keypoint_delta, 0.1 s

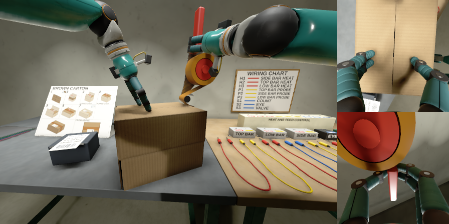R 101 -120 447, -28 -17 94, -96 -1 -29, 16, tips 0 -17 144, 12 16 145, -12 15 146. L -78 64 381, 36 91 19, 38 5 -92, 80, tips 0 48 145, 12 -47 147, -12 -51 146. Base. Head -21 14. Camera 281, 0 24 97, 100 0 0

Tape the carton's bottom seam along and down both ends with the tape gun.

R500502503486499495514500504t500522489i500484493m500482493 L501514500495501505499501496t500500501i500500500m500505501 B500500500
